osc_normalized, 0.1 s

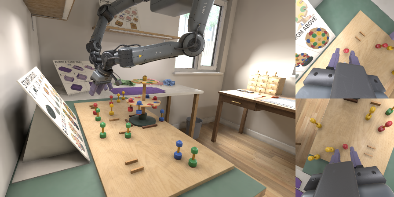R 279 -275 125, -26 46 -85, 87 49 0, 34. L 402 -88 145, 26 -46 -85, -87 -50 0, 34. Base. Camera 572 731 335, -50 -83 -25, -87 50 6

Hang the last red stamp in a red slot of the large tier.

[0.000, 0.000, 0.000, 0.000, 0.000, 0.000, 0.28, -0.026, 0.002, -0.029, 0.000, 0.000, 0.000, 0.28, 0.000, 0.000, 0.000]
